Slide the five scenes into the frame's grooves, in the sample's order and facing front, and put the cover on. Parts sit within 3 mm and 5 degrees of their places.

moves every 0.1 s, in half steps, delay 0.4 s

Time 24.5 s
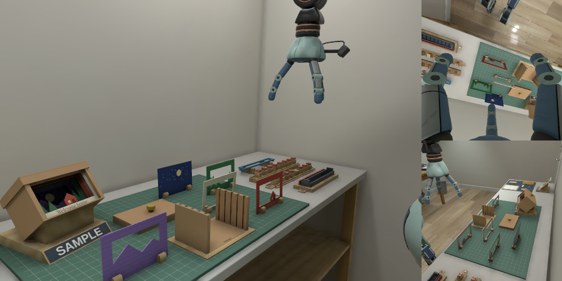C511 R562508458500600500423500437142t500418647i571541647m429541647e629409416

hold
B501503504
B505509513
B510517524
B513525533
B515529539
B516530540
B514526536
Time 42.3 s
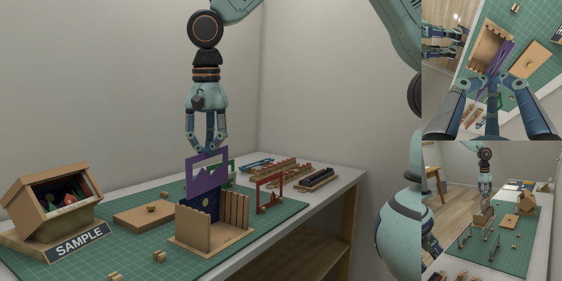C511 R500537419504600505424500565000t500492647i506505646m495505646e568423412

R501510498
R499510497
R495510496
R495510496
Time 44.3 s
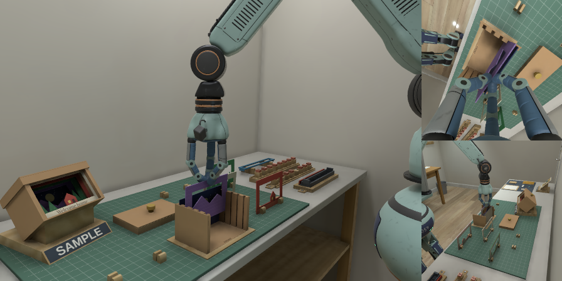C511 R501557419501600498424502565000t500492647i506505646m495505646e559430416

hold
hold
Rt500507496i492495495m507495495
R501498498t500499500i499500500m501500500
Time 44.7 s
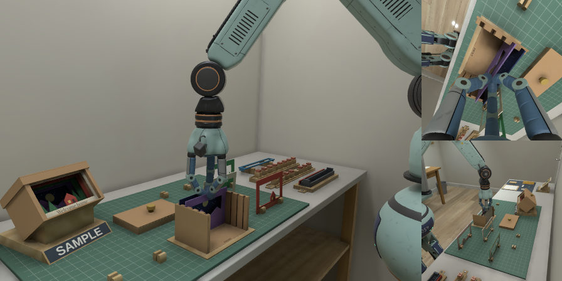C511 R501562419500600498424502565000t500492647i506505646m495505646e556432416

R501492498t500498500i502501500m498501500
R503484499t500496500i504502500m497502500
R504474502t500490500i509504500m491504500
R504466510t500487499i511505500m487506500
R509472541t500490499m489505500
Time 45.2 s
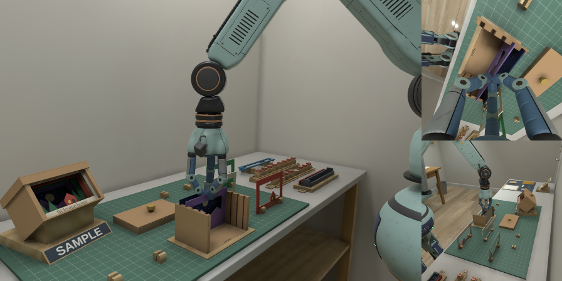C511 R501561419500600498424502565004t500489647i507506646m493506647e557432416

R510482569m494503500
R512492590t500499500
R514498601i502501500
R514500606
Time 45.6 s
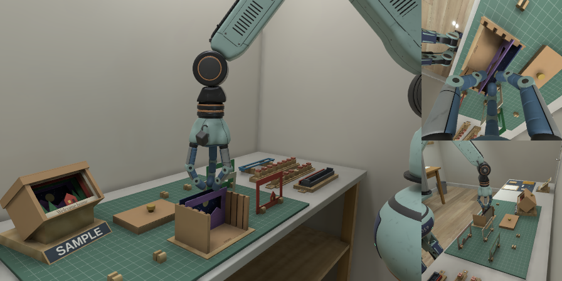C511 R502555423500600498424501565025t500478646i517510646m483511646e561429417

R514500606502500501500
R514500606
R514500606504500500500
R513500608
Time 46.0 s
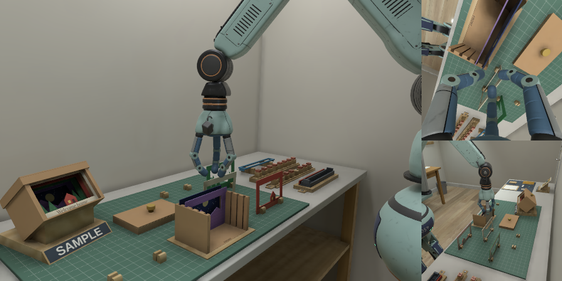C511 R505554444500600497424502565030t500477646i519512646m481512646e563430426

R513500608
R514500606
R513500603
R511504592
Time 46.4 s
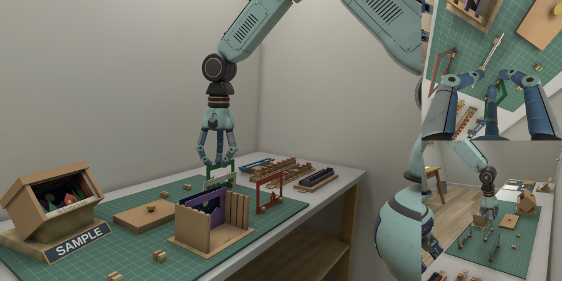C511 R507554467500600499424501565030t500477646i520512646m481512646e564433436

R509506576
R506512548
R504514521
R501510507
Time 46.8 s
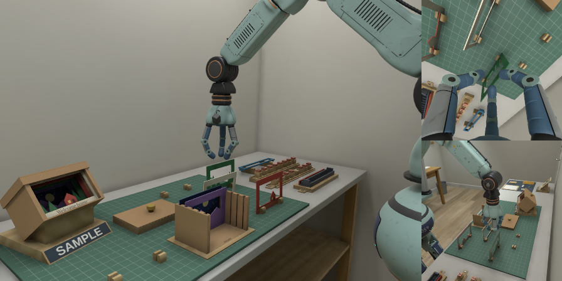C511 R510554492500600499424501565030t500477646i520512646m481512646e564439446

hold
hold
hold
R497508497502500501500t500504500i497498500m504497500
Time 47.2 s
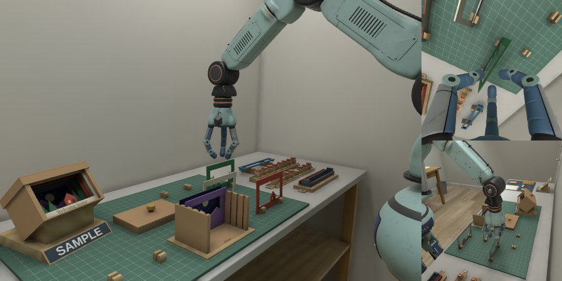C511 R511557497500600499424501565030t500477646i520512646m481512646e563443450

R495518496
R495524496t500504500
R499522497t500504500i497498500m504497500
R501518498t500504500i497498500m504498500
R501512498t500504500i497498500m504498500
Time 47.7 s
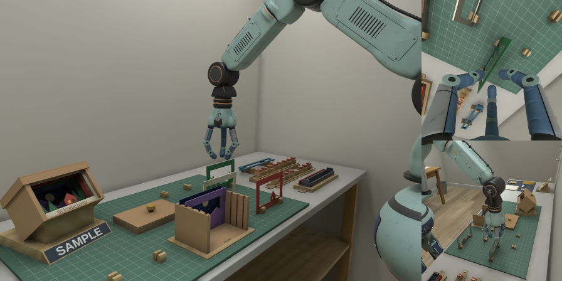C511 R510558496500600500424500565027t500479646i519511646m482511646e563444450

R503504497t500504500i497498500m504498500
R504500495t500504500i497498500m504497500
R503500497t500504500i497498500m504497500
R503500499t500504500i496498500m504497500
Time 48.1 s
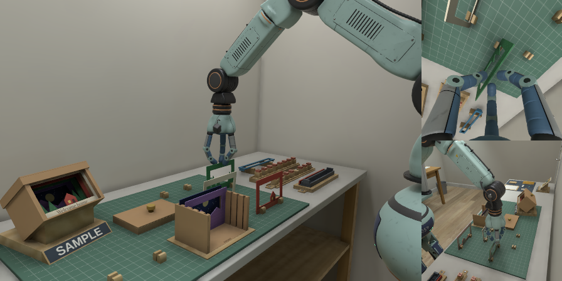C511 R510563496500600500424500565016t500484646i515509646m487507647e561445451

Rt500504500i496498500m505498500
Rt500499500i496498500m500500499
Ri496498500m500500499
R500498500i496497500
